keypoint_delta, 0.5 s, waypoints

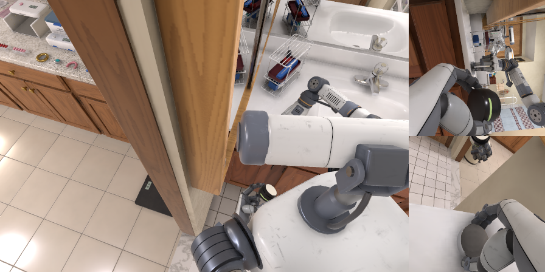R 339 899 549, -1 100 2, -73 1 -68, 55, tips 15 11 124, 25 80 125, 6 81 125, -10 43 56, -22 42 50. L 200 885 276, 83 -49 26, 16 -24 -96, 51, tips 14 -11 124, 23 -77 125, 6 -77 125, -10 -43 56, -22 -42 51. Camera 913, -2 86 51, 100 2 0

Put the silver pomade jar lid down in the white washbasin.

R499466496531500526470500472t500481500i499525500m501527499r500498508l501497508 L500500500498503514503496485t504452484i498525493m500523492r500500500l500500500
